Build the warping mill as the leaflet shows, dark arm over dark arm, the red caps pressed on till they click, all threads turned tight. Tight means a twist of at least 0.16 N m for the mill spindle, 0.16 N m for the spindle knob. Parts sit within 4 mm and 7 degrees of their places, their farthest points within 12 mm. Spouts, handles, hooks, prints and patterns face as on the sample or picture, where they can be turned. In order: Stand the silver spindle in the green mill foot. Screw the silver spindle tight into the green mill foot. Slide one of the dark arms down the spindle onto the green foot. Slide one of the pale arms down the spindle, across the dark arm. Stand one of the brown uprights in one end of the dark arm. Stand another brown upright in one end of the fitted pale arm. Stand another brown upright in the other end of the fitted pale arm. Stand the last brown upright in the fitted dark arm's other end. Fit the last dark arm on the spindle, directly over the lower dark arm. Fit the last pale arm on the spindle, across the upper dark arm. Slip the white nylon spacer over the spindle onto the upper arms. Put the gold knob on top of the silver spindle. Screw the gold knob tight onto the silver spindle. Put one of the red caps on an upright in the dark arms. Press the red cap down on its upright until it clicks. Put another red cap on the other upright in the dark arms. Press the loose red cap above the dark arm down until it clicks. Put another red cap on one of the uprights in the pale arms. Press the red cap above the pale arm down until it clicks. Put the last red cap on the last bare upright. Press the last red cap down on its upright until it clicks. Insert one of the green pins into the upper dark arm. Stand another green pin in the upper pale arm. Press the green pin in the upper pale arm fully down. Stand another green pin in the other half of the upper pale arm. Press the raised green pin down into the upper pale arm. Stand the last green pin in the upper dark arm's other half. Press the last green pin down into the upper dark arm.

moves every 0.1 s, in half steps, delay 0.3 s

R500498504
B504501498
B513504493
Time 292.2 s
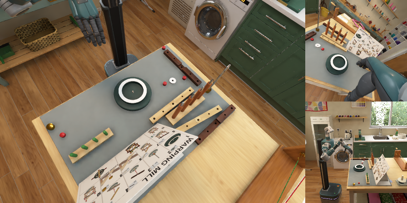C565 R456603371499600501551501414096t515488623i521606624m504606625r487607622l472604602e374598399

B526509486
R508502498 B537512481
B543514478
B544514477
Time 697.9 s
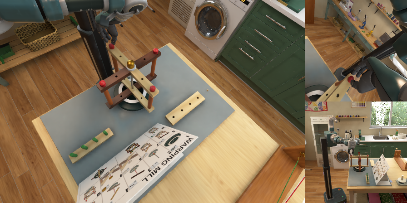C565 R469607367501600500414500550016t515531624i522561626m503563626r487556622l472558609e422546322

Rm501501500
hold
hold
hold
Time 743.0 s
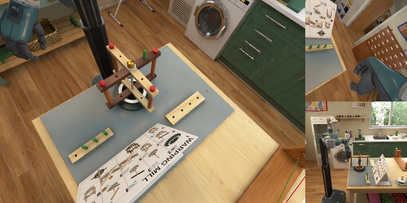C565 R420596335481598508465501406028t515526624i521568625m504569626r487569622l472571610e358532341

hold
R502486502e494486506
R504476498498500498500e490482508
R507484486498500496500e492490508
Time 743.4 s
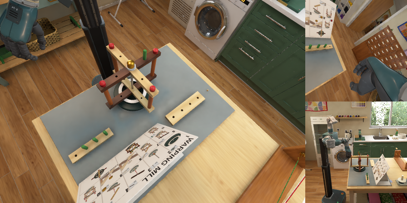C565 R419596335481598508465501406028t515526624i521568625m504569626r487569622l472571610e358532341

R513504473e496504500
R520528457498500496500e506520492
R528548443496500494500e514524487
R530560435
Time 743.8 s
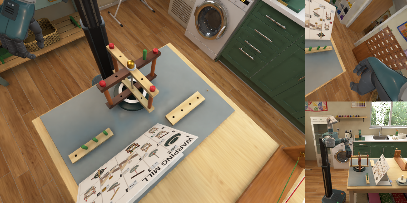C565 R420593333482598507465501406028t515526624i521568625m504569626r487569622l472571610e357529342

R529564433498500494500
R531566433496500494500
R531566431496500494500
R531566431496500492500e529526485
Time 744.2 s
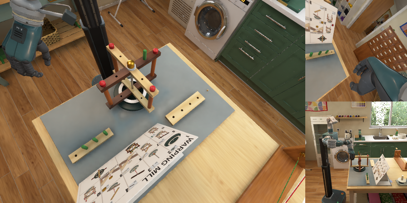C565 R425602321485599506465501406028t515526624i521568625m504569626r487569622l472571610e361534339

R531566431496500492500
R531564431496500494500
R533564429496498494500
R533566429494498494500
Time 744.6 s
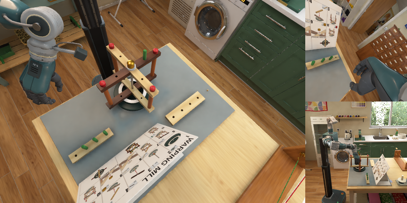C565 R432617306490599505465501406028t515526624i521568625m504569626r487569622l472571610e367540335

R531566431494500494500
R531564431496500492500e554536490
R531564433496500492500
R526566447496500494500
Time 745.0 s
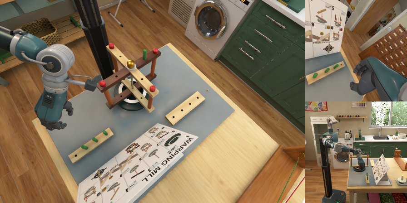C565 R439631289493600502466500406028t515526624i521568625m504569626r487569622l472571610e377549332

R519566463496500494500
R511552480
R504538496
R500520502
